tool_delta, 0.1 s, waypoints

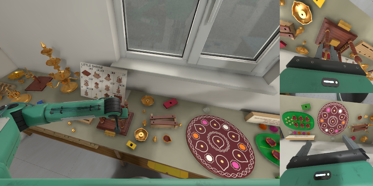R 586 257 260, 0 100 0, -100 0 0, 110. L -120 608 362, 0 95 31, -100 0 -1, 24. Base. Head 0 47. Camera 774, 0 73 68, 100 0 0

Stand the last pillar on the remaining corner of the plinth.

R499500500500500500500 L504500515500502501476 B500500500 E500500
